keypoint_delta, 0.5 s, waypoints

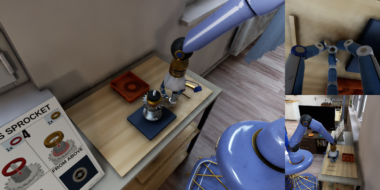R 135 609 517, -1 100 0, -89 -1 -46, 21, tips 0 -18 147, 16 9 147, -17 10 147. Camera 635, 2 75 66, 100 -2 0

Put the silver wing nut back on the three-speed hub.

R500500500483500492517500509t500506498i494496497m506497498
